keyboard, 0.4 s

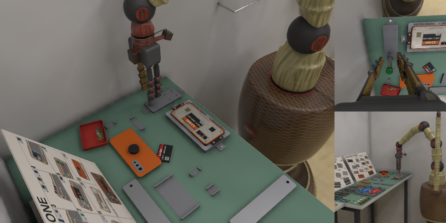R -83 639 713, 0 100 0, 61 0 -79, 44. Base. Camera 1567, -3 72 69, 100 4 0

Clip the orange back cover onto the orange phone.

> a29 f3 s34
